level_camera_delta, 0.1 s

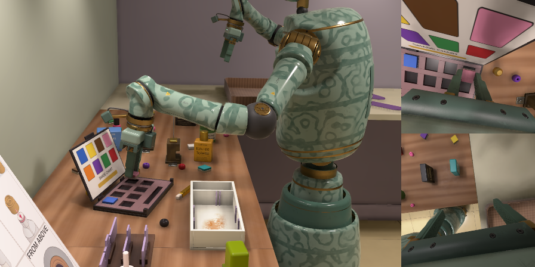R 105 261 1987, -26 97 -2, -10 0 100, 110. L -169 456 1187, -17 99 5, 25 0 97, 28. Base. Camera 499, 1 28 96, 100 -2 0

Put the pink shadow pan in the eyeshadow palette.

R500500500 L501505501500500500495 B500500500
